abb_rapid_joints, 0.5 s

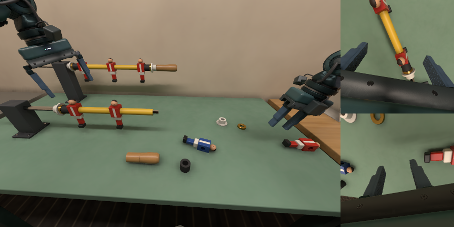R joints 117 62 -110 86 -65 86 19, 494 -345 99, 7 27 -96, 7 -96 -26, 48. L joints 137 50 -125 71 -53 96 -109, 500 350 219, 5 -21 -98, -80 58 -17, 110. Torso joints 245. Base. Head 4 33. Camera 118 6 373, 83 5 -55, 7 -100 0
T_ROB_R: MoveAbsJ [117.0,62.4,-109.7,86.1,-65.2,85.7,18.6], vmax, fine, tool0;
T_ROB_R: g_MoveTo 48.4;
T_ROB_L: MoveAbsJ [136.9,49.5,-124.7,71.0,-52.9,96.3,-109.4], vmax, fine, tool0;
T_ROB_L: g_MoveTo 110.0;
Set_torso [245.0];
Set_base [0.0,0.0,0.0];
Set_head [3.7,33.2];

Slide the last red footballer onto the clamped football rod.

T_ROB_R: MoveAbsJ [114.8,65.4,-113.5,70.9,-60.6,90.7,18.1], vmax, fine, tool0;
Set_base [0.1,0.1,0.0];
Set_head [3.7,33.1];
